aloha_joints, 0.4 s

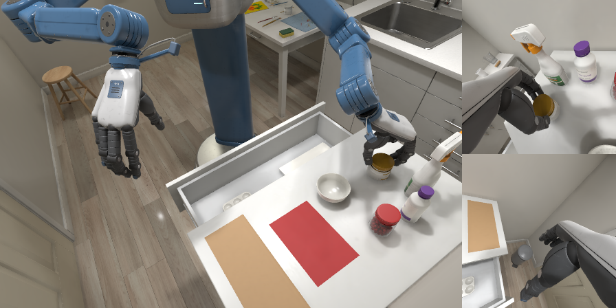R joints 84 14 -84 90 -132 84 -105, 806 95 471, 0 0 -100, 100 0 0, 136, tips 21 -15 175, 30 148 177, 6 149 178, -18 150 173, -40 147 146. L joints 7 48 1 96 11 -110 99, 569 727 248, 1 1 -100, 26 -97 -1, 56, tips 21 -27 176, 34 -105 178, 9 -103 177, -14 -57 91, -30 -56 83. Torso joints 610. Camera 1196 475 945, -62 -25 -74, -24 96 -12
[0.124, 0.838, 0.010, 1.675, 0.189, -1.920, 1.719, 0.41, 0.021, -0.027, 0.176, 0.034, -0.105, 0.178, 0.009, -0.103, 0.177, -0.014, -0.057, 0.091, -0.030, -0.056, 0.083, 1.459, 0.252, -1.467, 1.569, -2.306, 1.473, -1.826, 1.00, 0.021, -0.015, 0.175, 0.030, 0.148, 0.177, 0.006, 0.149, 0.178, -0.018, 0.150, 0.173, -0.040, 0.147, 0.146, 0.610]

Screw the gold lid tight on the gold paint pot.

[0.124, 0.830, 0.003, 1.656, 0.184, -1.901, 1.721, 0.29, 0.024, -0.059, 0.169, 0.032, -0.088, 0.175, 0.009, -0.090, 0.173, -0.014, -0.058, 0.085, -0.029, -0.057, 0.077, 1.459, 0.246, -1.468, 1.561, -2.305, 1.472, -1.829, 1.00, 0.021, -0.015, 0.175, 0.030, 0.148, 0.177, 0.006, 0.149, 0.178, -0.018, 0.150, 0.173, -0.040, 0.147, 0.146, 0.610]
